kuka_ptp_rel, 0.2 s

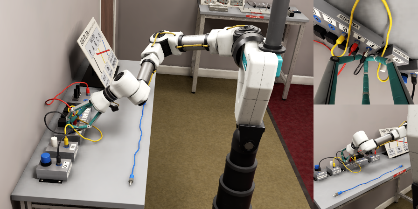R joints 76 30 -102 111 22 -75 3, 686 -8 85, 73 4 -68, -6 100 0, 8, tips 0 -20 199, 5 3 198, -4 3 198. Torso joints 384. Base. Camera 284 1252 894, 5 -88 -47, -99 -9 7

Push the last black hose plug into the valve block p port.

PTP_REL {A1 -0.19, A2 -0.30, A3 -0.06, A4 -0.94, A5 -0.11, A6 0.62, A7 -0.12}
GRIP(0.0)
